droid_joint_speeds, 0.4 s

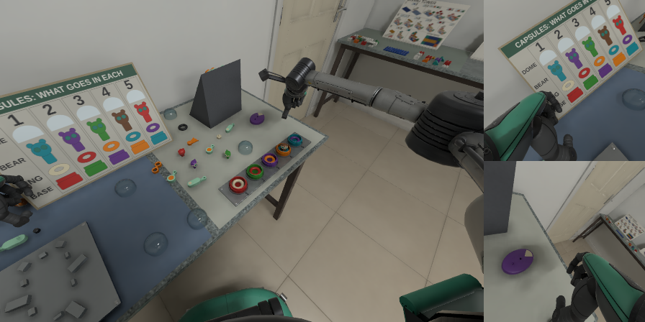R joints 86 44 -87 68 -129 63 -116, 681 -340 78, 0 0 -100, 86 -50 0, 29, tips 16 16 107, 16 77 108, 6 44 74, -10 40 66, -22 39 60. L joints 71 99 -82 122 55 -41 63, 447 395 80, 7 -17 -98, -95 -32 -1, 29, tips 16 -16 107, 16 -78 108, 6 -44 74, -10 -40 66, -21 -39 60. Torso joints 241. Base. Head -14 42. Camera 136 -20 490, 63 -18 -76, -24 -97 3

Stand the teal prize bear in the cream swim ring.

[0.00, -0.01, 0.00, -0.01, 0.00, -0.01, 0.00, 0.70, 0.000, 0.000, 0.000, 0.000, 0.000, 0.000, 0.000, 0.000, 0.000, 0.000, 0.000, 0.000, 0.000, 0.000, 0.000, -0.09, -0.06, 0.12, -0.65, 0.50, 0.16, -0.46, 0.70, 0.000, 0.000, 0.000, 0.000, 0.000, 0.000, 0.000, 0.000, 0.000, 0.000, 0.000, 0.000, 0.000, 0.000, 0.000, 0.001, 0.000, 0.000, 0.000, 0.00, 0.00]
